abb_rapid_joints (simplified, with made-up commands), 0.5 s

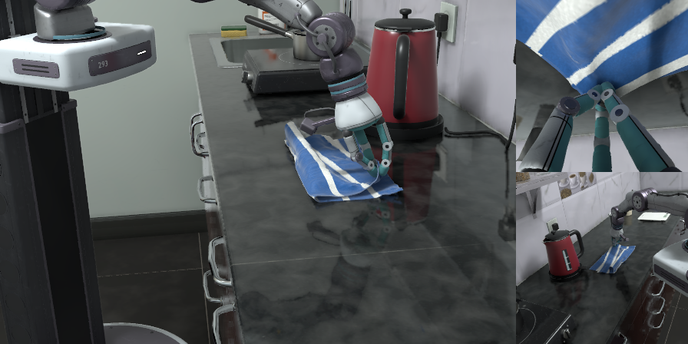R joints -3 81 40 38 -63, 646 34 34, 35 2 -94, 37 92 16, 0, tips 0 -2 124, 4 2 128, -8 5 126. Torso joints 711. Camera 948 -949 429, -43 82 -36, 89 46 -2
MoveAbsJ [-3.3,81.0,40.4,38.3,-63.3], v10, fine, tool0;
g_MoveTo 0.0;
Set_thumb [0.0,-2.1,123.7];
Set_index [4.1,2.4,128.4];
Set_middle [-8.1,4.7,125.9];
Set_torso [710.9];

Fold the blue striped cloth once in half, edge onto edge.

MoveAbsJ [-2.7,81.6,39.7,36.7,-60.5], v20, fine, tool0;
g_MoveTo 46.1;
Set_thumb [0.0,21.9,106.2];
Set_index [-33.9,-19.6,96.5];
Set_middle [24.6,-14.2,96.1];
